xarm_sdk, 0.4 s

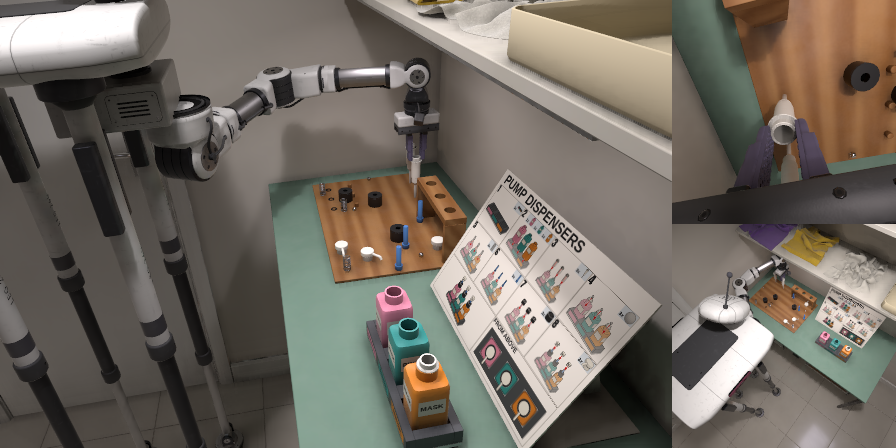R 804 218 140, 0 0 -100, -100 1 0, 23. Base. Camera 406 -1012 703, 11 85 -52, 98 -17 -6
arm.set_servo_cartesian([803.6, 217.8, 139.7, -179.7, 0.2, -90.4])
arm.set_gripper_position(180)
base.move(0.0, 0.0, 0.0)

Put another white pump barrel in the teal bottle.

arm.set_servo_cartesian([790.3, 199.8, 185.7, -179.8, 0.2, -90.5])
arm.set_gripper_position(134)
base.move(-0.1, -0.1, 0.0)
